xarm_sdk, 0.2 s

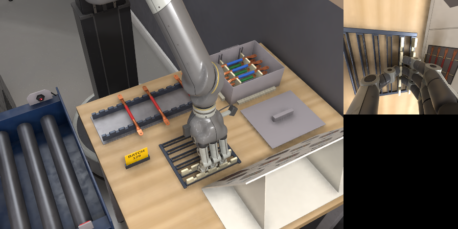R 767 0 869, 21 -1 -98, 98 -2 21, 1, tips 0 -13 175, 30 11 178, 0 11 178, -30 11 178. Base. Camera 1222 -352 1714, -58 30 -75, 47 88 -1
arm.set_servo_cartesian([766.6, -0.3, 868.9, 168.1, 0.1, 88.6])
arm.set_gripper_position(3)
arm.move_thumb(0.0, -13.0, 175.3)
arm.move_index(30.3, 10.9, 177.7)
arm.move_middle(0.0, 10.9, 177.9)
arm.move_ring(-30.3, 10.9, 177.9)
base.move(0.0, 0.0, 0.0)

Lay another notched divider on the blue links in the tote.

arm.set_servo_cartesian([766.6, -0.9, 870.8, 168.1, 0.1, 88.6])
arm.set_gripper_position(0)
arm.move_thumb(0.0, 4.6, 166.8)
arm.move_index(30.3, 2.2, 174.1)
arm.move_middle(0.0, 0.9, 174.0)
arm.move_ring(-30.3, 1.2, 174.2)
base.move(0.2, 0.0, 0.0)
